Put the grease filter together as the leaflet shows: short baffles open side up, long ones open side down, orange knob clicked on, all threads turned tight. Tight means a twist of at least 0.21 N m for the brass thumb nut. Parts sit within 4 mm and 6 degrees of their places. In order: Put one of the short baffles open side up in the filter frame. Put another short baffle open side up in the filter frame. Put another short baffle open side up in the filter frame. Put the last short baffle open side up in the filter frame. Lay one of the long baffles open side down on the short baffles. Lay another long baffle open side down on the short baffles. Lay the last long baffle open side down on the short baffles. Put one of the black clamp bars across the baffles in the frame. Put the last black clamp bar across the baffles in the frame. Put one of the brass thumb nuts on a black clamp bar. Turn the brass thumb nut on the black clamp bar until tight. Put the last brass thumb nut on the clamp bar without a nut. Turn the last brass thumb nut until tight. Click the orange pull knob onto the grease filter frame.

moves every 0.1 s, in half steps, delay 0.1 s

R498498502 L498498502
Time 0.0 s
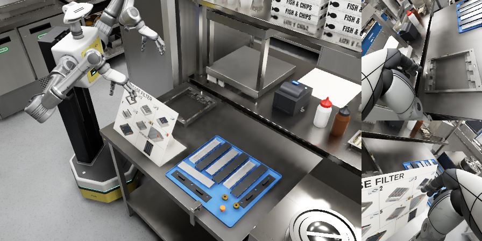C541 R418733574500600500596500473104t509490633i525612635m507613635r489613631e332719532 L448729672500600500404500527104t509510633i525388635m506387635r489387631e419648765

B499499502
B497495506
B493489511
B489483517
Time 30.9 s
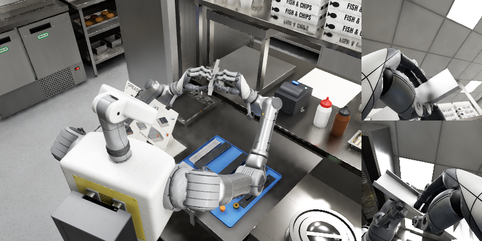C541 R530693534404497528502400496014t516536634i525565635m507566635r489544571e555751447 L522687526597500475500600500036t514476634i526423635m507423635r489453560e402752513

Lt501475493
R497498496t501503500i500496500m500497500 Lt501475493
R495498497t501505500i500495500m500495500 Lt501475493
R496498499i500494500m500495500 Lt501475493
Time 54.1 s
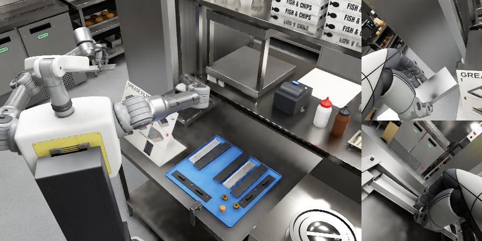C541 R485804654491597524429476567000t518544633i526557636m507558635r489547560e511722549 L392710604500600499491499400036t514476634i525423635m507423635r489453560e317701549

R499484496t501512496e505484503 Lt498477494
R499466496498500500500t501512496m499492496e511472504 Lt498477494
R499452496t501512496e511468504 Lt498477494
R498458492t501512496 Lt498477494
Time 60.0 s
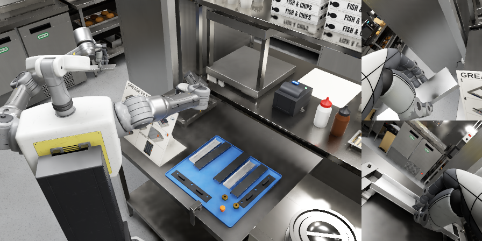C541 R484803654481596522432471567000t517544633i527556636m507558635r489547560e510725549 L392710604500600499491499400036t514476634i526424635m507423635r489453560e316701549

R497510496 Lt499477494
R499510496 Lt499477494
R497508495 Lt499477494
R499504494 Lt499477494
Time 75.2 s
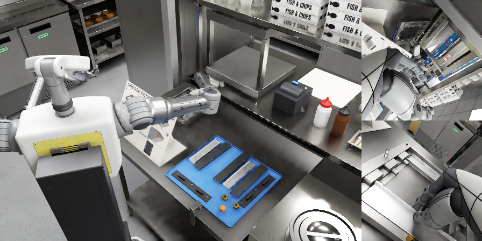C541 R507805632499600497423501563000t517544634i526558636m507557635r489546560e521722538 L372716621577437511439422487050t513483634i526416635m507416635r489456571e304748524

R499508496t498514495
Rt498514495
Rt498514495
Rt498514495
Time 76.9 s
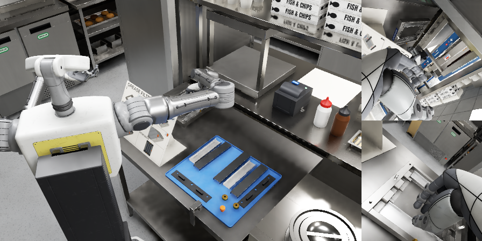C541 R505785617500600499423501564012t516537634i526565636m507564635r489545567e537702523 L372716621577437511439422487050t513483634i526416635m507416635r489456571e304748524

R568486414500516500500
R582490423498520502500
R588492430498522502500i499499500
R590492434500522500500
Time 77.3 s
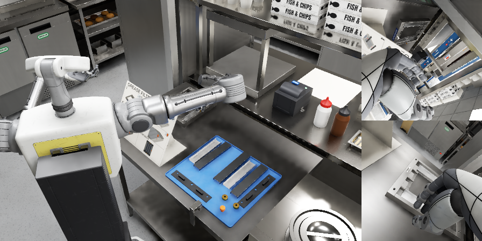C541 R518782599499600499431500572012t516537634i526565636m507564635r489544571e543685509 L372716621577437511439422487050t513483634i526416635m507416635r489456571e304748524

R593492436500522500500
R589492436498520500500
R568492447498516500500
R545494462498512500500
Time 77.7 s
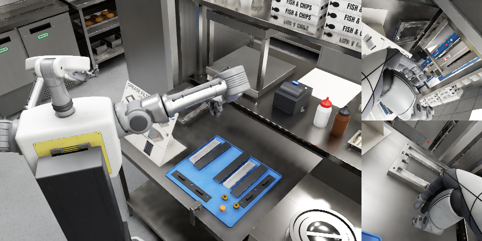C541 R538781585499600500443500582012t516537634i525564636m507564635r489544571e543672503 L372716621577437511439422487050t513483634i526416635m507416635r489456571e304748524

R532496469498508500500
R528496470500508500500
R530494469500508500500
R531496461500508500500
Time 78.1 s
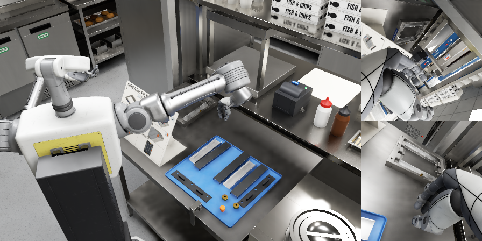C541 R546781579499600500450500587012t516537634i525564636m507564635r489544571e542668502 L372716621577437511439422487050t513483634i526416635m507416635r489456571e304748524

R529496453500508500500
R532496448500506498500e511504457
R528494449500506500500e516514441
R500500443500500500500e522534410
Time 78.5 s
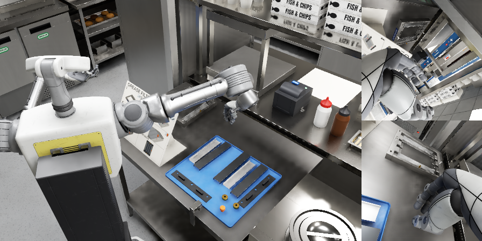C541 R554781571499600499455500589012t516537634i525564636m507564635r489544571e544669494 L372716621577437511439422487050t513483634i526416635m507416635r489456571e304748524

R461510433500490500500e521552385
R426512440502482500500e513548405
R402512461502476498500e505534448
R391516476500472498500e503528475
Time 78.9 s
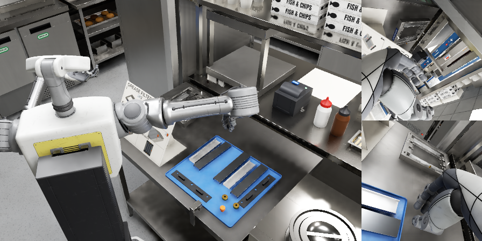C541 R547783558499600499450500586012t516537634i525564636m507564635r489544571e548677473 L372716620577437511439422487050t513483634i526416635m507416635r489456571e304747524

R390520480500472500500e502528489
R403526476502476500500e502536489
R420534470502480500500e501556477 Le501500504
R447538470e501566473 Le502494502
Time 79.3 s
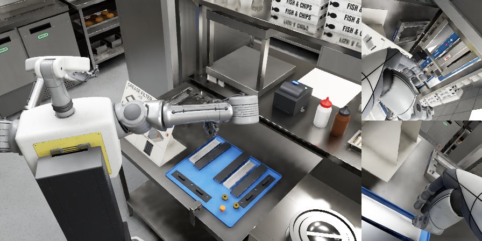C541 R525788554500600499434501575012t516537634i525564636m507564635r489544571e548682469 L372717621577437511439422487050t513483634i526416635m507416635r489456571e304748524

R476542474e500558480 Le502494502
R494532481e499532494
R498514492
hold
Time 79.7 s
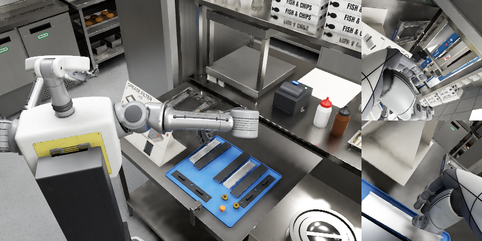C541 R518796549500600500430500572012t516537634i525564636m507564635r489544571e548692464 L372716620577437511439422487050t513483634i526416635m507416635r489456571e304747524

hold
hold
hold
R501498496
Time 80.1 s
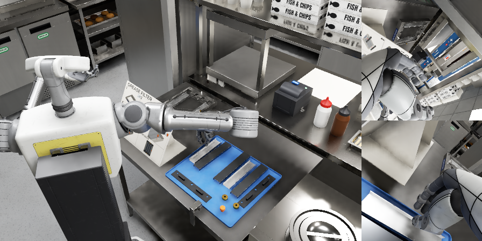C541 R518797549500600500430500572012t516537634i525564636m507564635r489544571e548692464 L372716621577437511439422487050t513483634i526416635m507416635r489456571e304747524

hold
hold
R500500498
R498510498
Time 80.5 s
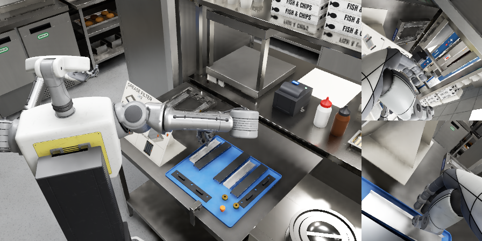C541 R518797549500600500430500572012t516537634i525564636m507564635r489544571e548693464 L372716621577437511439422487050t513483634i526416635m507416635r489456571e304747524

R496522499
R497528496
R497526496
R498520498
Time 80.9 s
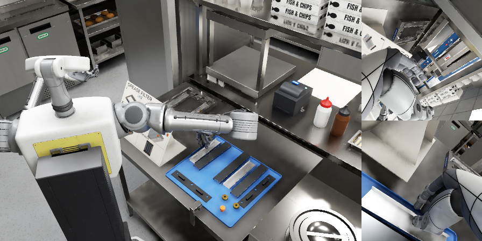C541 R518802549500600500430500572012t516537634i525564636m507564635r489544571e548696465 L372716621577437511439422487050t513483634i526416635m507416635r489456571e304747524

R500514498
R496506499
R494502501
R494502501
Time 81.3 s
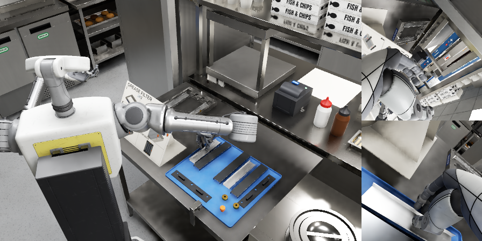C541 R517805549500600500430500572012t516537634i525564636m507564635r489544571e548699466 L372716621577437511439422487050t513483634i526416635m507416635r489456571e304747524

R498502498
R501502496
R501504494
R501502494
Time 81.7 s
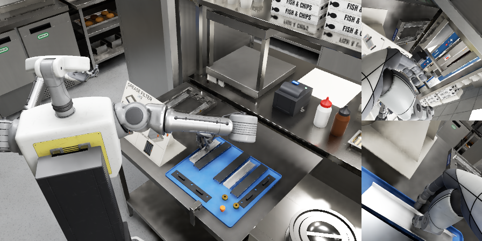C541 R517806549500600500430500572012t516537634i525564636m507564635r489544571e548700466 L372716621577437511439422487050t513483634i526416635m507416635r489456571e304747524

R501500496
R501500496
hold
hold
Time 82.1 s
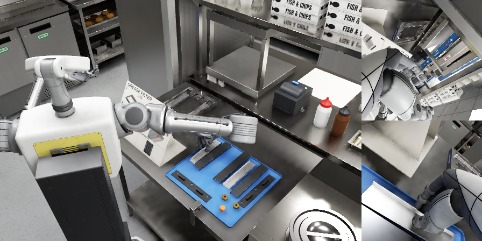C541 R518807549500600500430500572012t516537634i525564636m507564635r489544571e548701466 L372716621577437511439422487050t513483634i526416635m507416635r489456571e304747524

hold
Rt501504500i500496500m500497500
R498500498t501505500i500495500m500495500
Rt501505500i500494500
Rt501505500i500494500m499495500
Rt501505500i500495499m499495500
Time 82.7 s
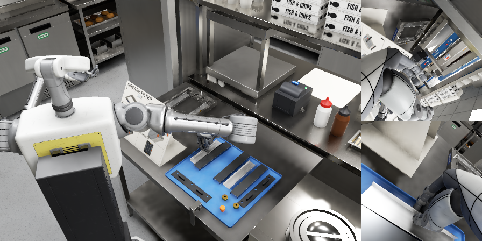C541 R518807549500600500430500572003t517541634i525560636m507560635r489544571e548701466 L372716621577437511439422487050t513483634i526416635m507416635r489456571e304747524

Rt500501500i500498499m500499500
R499498496t501506497i499496498m500499498r500500499
Rt501512495i498494497m500496497r500500497
Rt501514494i498492497m499495497
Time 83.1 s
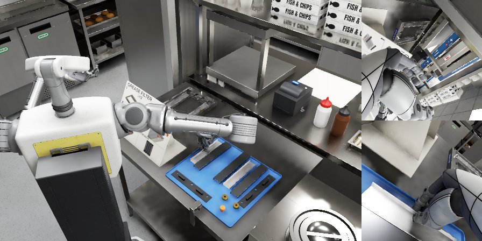C541 R518807549500600500430500572000t517542635i526558636m507558635r489544571e548701466 L372716621577437511439422487050t513483634i526416635m507416635r489456571e304747524

Rt501513495r500500497
Rt501512496r500500497
R498492498t501512496m500495498r500500497
R498464502t501512496r500500497
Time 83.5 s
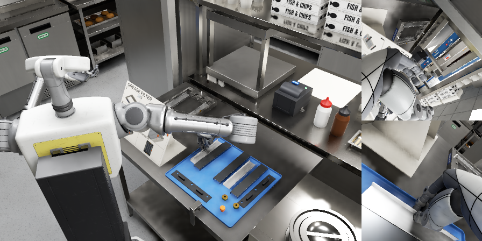C541 R518807549500600500430500572000t517544634i526557636m506558634r489544567e548701465 L372716621577437511439422487050t513483634i526416635m507416635r489456571e304747524

R498434509t501513495r500501497
R495414526t501513495r500501497e504446518
R495410544t501513495r500501497e503466514
R495418564t501513495e501494526
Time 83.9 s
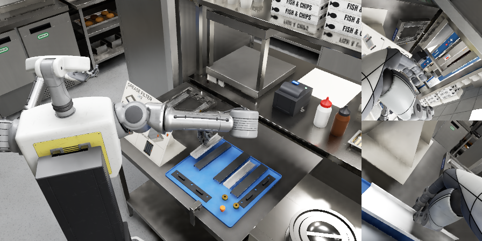C541 R518795552500600500430500572000t517544634i526557635m507557635r489545563e548692466 L372716621577437511439422487050t513483634i526416635m507416635r489456571e304747524

R497432582500502500500t500513495r500501498
R495444595t500513496r499502499
R492456598500504500500t500513496
R481466602500506500500t500513495
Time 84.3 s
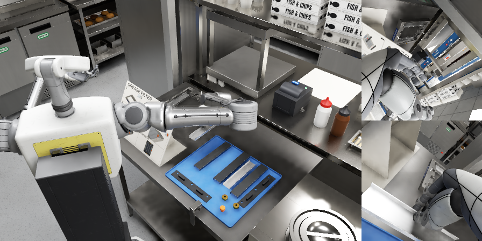C541 R517781569500600500431500572000t517543634i526557635m507557635r489546560e549690476 L372716621577437511439422487050t513483634i526416635m507416635r489456571e304747524

R470476600500508500500t500513495
R461490596502512500500t500513495
R452504592502516500500t500513495
R442518586502518500500t500513495
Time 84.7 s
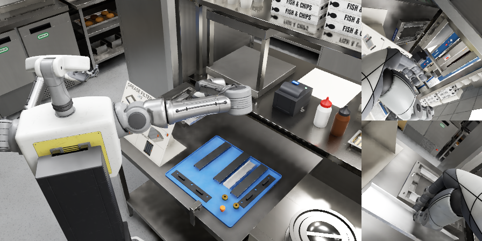C541 R511776592500600499436501577000t517544634i526557635m507557635r488547560e547689496 L372716621577437511439422487050t513483634i526416635m507416635r489456571e304747524

R438526585504518499500t500513495
R441528588504512499500t500513495
R452530592t500513495
R472528598502490500500t500513495
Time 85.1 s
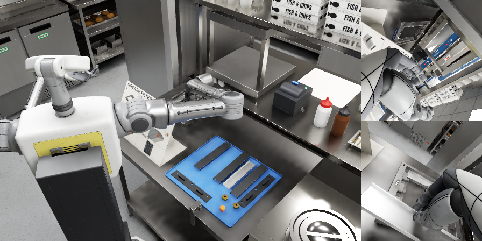C541 R500781611500600499445501584000t517544634i526557635m507557635r488547560e541708510 L372716621577437511439422487050t513483634i526416635m507416635r489456571e304747524

R488526601502478500500t500513495
R499526592502474500500t500513495
R502530577502476500500t500513495
R499532553502484500500t500513495
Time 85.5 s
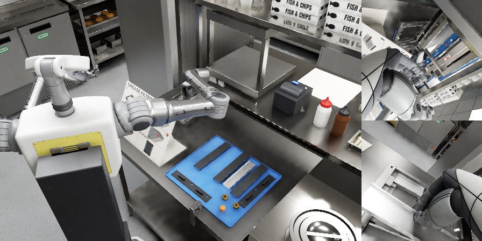C541 R497787633500600499435501576000t517544634i526557635m507557635r488547560e528721530 L372717621577437511439422487050t513483634i526416635m507416635r489456571e304747524

R494532532504492499500t500513495
R495522513t500513495
R498506500502500498500t500513495
Rt499513495
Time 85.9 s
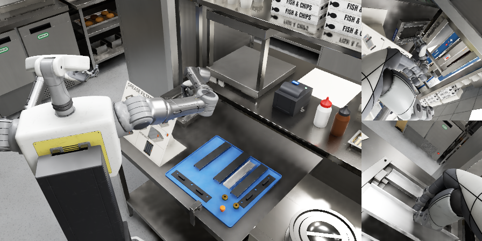C541 R497794642499600500429500571000t517544634i526557635m507557635r488547560e518726540 L372716621577437511439422487050t513483634i526416635m507416635r489456571e303748524

Rt499513495
Rt499513495
Rt499513495
R495496497t499513495
R495496497t499513495
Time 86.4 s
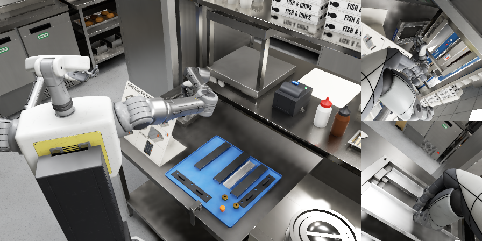C541 R497794642500600500429500571000t517544634i526557635m507557635r488547560e518726540 L372716621577437511439422487050t513483634i526416635m507416635r489456571e303747524

Rt499513495
Rt499513495
Rt499513495
Rt499513495
R499504496498498500500t499513495
R499516496t499513495
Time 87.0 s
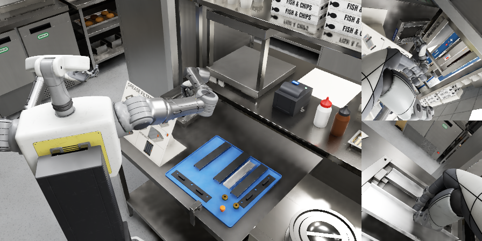C541 R497794642500600500429500571000t517544634i526557635m507557635r488547560e518726540 L372716621577437511439422487050t513483634i526416635m507416635r489456571e304747524

R499524496498498498500t499513495
R499526496t499513495
R499522496t499513495
R497518496t499513495
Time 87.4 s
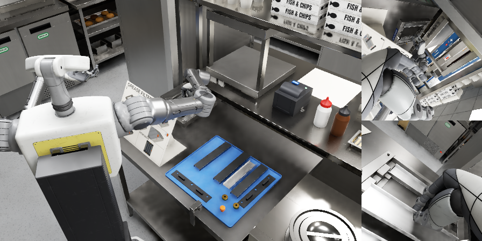C541 R497800642500600498428502570000t517544634i526557635m507557635r488547560e515728542 L372716621577437511439422487050t513483634i526416635m507416635r489456571e304747524

R499516496t499513495
R499516496t499513495
R497516496t499513495
R497516496t499513495
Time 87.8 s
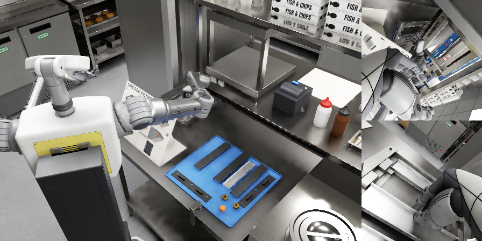C541 R497804642500600498428502570000t517544634i526557635m507557635r488547560e513730543 L372716621577437511439422487050t513483634i526416635m507416635r489456571e303748524

R497512496t498513495m500496498
Rt498512495
Rt498512495
Rt498513495
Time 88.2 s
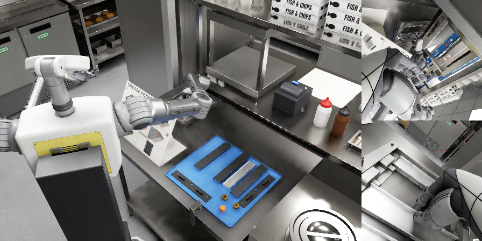C541 R497807642500600498428502570000t517543634i526557635m507557635r488547560e511732543 L372716621577437511439422487050t513483634i526416635m507416635r489456571e304747524

Rt498513495
Rt499506498i499497499m500498499
R499496496t500499500i500500501m500500501
R499494496i500501500m500501500
hold
R499480494t500499500i500501499m500501499
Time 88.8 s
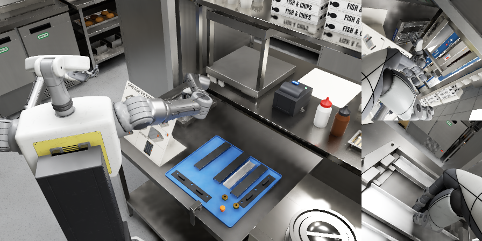C541 R497807642500600498428502570001t517541634i526558636m507558635r488547560e511732543 L372716621577437511439422487050t513483634i526416635m507416635r489456571e304747524

R500450492i500501500m500502500
R504422479t499496500i500504500m500504500
R504408460500504502500i500506500m500505500r500498504
R506410440500506502500m500504500r501497507e570448442
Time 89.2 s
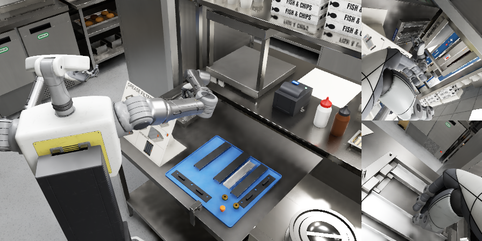C541 R498796639501600498429502570006t517539634i526561636m507561635r488547560e517728539 L372716621577437511439422487050t513483634i526416635m507416635r489456571e304747524

R506420421500508502500m500502501r501497507
R505432409500508502500r500499506
R506444401500508502500r500500504
R513452399498508500500
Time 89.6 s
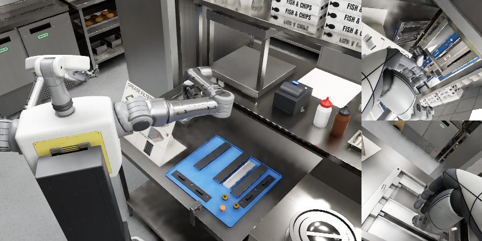C541 R499780622500600499433501574011t516537634i526565635m507564635r489544569e534715523 L372716621577437511439422487050t513483634i526416635m507416635r489456571e304747524

R525460397t500499500
R538466398498502502500r500500501
R551472401e520378439 Le503498504
R553478413498498500500e502370463
